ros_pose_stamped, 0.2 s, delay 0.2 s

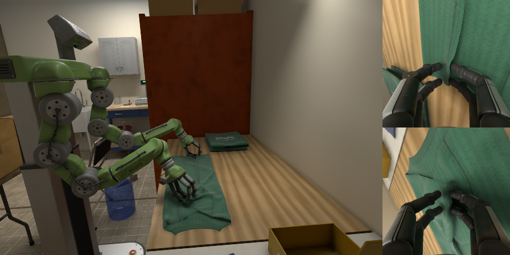R 519 -181 33, 50 -30 -81, -70 41 -59, 16, tips 19 -17 146, 18 15 146, -18 16 146, -18 -16 146. L 597 305 27, 55 0 -84, -84 1 -55, 16, tips 18 16 146, 18 -16 146, -18 -15 146, -18 15 146. Base. Camera 505 -934 533, 5 97 -25, 100 -6 -5
right_pose: {position: {x: 0.5187, y: -0.1814, z: 0.0332}, orientation: {x: -0.470, y: 0.827, z: -0.270, w: 0.151}}
right_gripper: {position: 0.0159}
right_thumb: {thumb_x: 0.0186, thumb_y: -0.0166, thumb_z: 0.1462}
right_index: {index_x: 0.0184, index_y: 0.0153, index_z: 0.1463}
right_middle: {middle_x: -0.0184, middle_y: 0.0157, middle_z: 0.1460}
right_ring: {ring_x: -0.0184, ring_y: -0.0157, ring_z: 0.1463}
left_pose: {position: {x: 0.5968, y: 0.3052, z: 0.0267}, orientation: {x: -0.675, y: 0.680, z: -0.201, w: 0.202}}
left_gripper: {position: 0.0161}
left_thumb: {thumb_x: 0.0183, thumb_y: 0.0163, thumb_z: 0.1464}
left_index: {index_x: 0.0184, index_y: -0.0158, index_z: 0.1461}
left_middle: {middle_x: -0.0184, middle_y: -0.0154, middle_z: 0.1465}
left_ring: {ring_x: -0.0184, ring_y: 0.0154, ring_z: 0.1464}
base: {forward: 0.0000, left: 0.0000, turn_left: 0.000}

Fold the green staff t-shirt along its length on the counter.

right_pose: {position: {x: 0.5190, y: -0.1816, z: 0.0357}, orientation: {x: -0.470, y: 0.827, z: -0.270, w: 0.151}}
right_gripper: {position: 0.0292}
right_thumb: {thumb_x: 0.0186, thumb_y: -0.0241, thumb_z: 0.1466}
right_index: {index_x: 0.0184, index_y: 0.0234, index_z: 0.1465}
right_middle: {middle_x: -0.0184, middle_y: 0.0236, middle_z: 0.1463}
right_ring: {ring_x: -0.0184, ring_y: -0.0237, ring_z: 0.1466}
left_pose: {position: {x: 0.5976, y: 0.3057, z: 0.0296}, orientation: {x: -0.675, y: 0.680, z: -0.201, w: 0.202}}
left_gripper: {position: 0.0297}
left_thumb: {thumb_x: 0.0183, thumb_y: 0.0241, thumb_z: 0.1467}
left_index: {index_x: 0.0184, index_y: -0.0243, index_z: 0.1468}
left_middle: {middle_x: -0.0184, middle_y: -0.0240, middle_z: 0.1468}
left_ring: {ring_x: -0.0184, ring_y: 0.0240, ring_z: 0.1467}
base: {forward: 0.0001, left: 0.0000, turn_left: 0.000}
